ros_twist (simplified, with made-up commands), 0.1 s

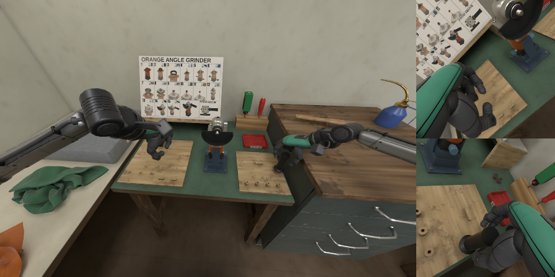R 538 -308 89, 1 0 -100, 82 58 1, 45, tips 15 17 124, 24 77 125, 7 77 125, -10 40 66, -21 39 60. L 462 136 203, 1 0 -100, -96 27 -1, 7, tips 18 -31 106, 18 -63 108, 6 -44 74, -10 -40 66, -21 -39 59. Base. Head 0 31. Camera 154 0 517, 77 0 -64, 0 -100 0

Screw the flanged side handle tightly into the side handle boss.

right_twist: {linear: {x: 0.000, y: 0.000, z: 0.000}, angular: {x: 0.00, y: 0.00, z: 0.00}}
right_gripper: {position: 0.043}
right_thumb: {thumb_x: 0.000, thumb_y: 0.020, thumb_z: 0.000}
right_index: {index_x: 0.002, index_y: -0.025, index_z: 0.000}
right_middle: {middle_x: 0.000, middle_y: -0.021, middle_z: 0.000}
right_ring: {ring_x: 0.000, ring_y: 0.000, ring_z: 0.000}
right_little: {little_x: 0.000, little_y: 0.000, little_z: 0.000}
left_twist: {linear: {x: 0.000, y: 0.000, z: 0.000}, angular: {x: 0.00, y: 0.00, z: 0.00}}
left_gripper: {position: 0.008}
left_thumb: {thumb_x: 0.000, thumb_y: 0.000, thumb_z: 0.000}
left_index: {index_x: 0.000, index_y: 0.000, index_z: 0.000}
left_middle: {middle_x: 0.000, middle_y: 0.000, middle_z: 0.000}
left_ring: {ring_x: 0.000, ring_y: 0.000, ring_z: 0.000}
left_little: {little_x: 0.000, little_y: 0.000, little_z: 0.000}
cmd_vel: {linear: {x: 0.000, y: 0.000}, angular: {z: 0.00}}
head: {pan: 0.00, tilt: 0.00}
